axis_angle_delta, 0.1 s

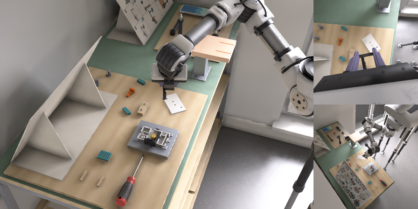R 697 41 1006, 16 -47 -87, -95 -32 0, 39. Base. Camera 402 960 1841, 25 -67 -70, -94 -34 0

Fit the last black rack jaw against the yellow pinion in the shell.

position: 0.0 5.6 -1.8; rotation: 0.05 0.02 -1.00 9.4; gripper: 0.0
